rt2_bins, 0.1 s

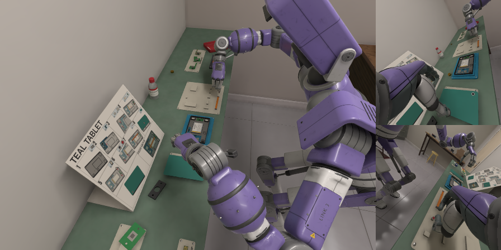R 444 -313 28, -1 6 -100, -4 100 6, 5, tips 18 32 106, 18 62 108, 6 44 73, -10 40 65. L 494 199 123, 16 -19 -97, -62 74 -25, 83, tips 15 3 124, 21 -96 125, 4 -96 125, -12 -96 122. Base. Camera 385 618 714, 17 -67 -72, -97 -22 -2

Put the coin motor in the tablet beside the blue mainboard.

0 128 128 128 128 128 128 241 128 128 128 128 128 128 128 128 128 128 128 128 128 128 128 128 128 128 33 128 128 128 128 128 128 128 128 128 128 128 128 128 128 128
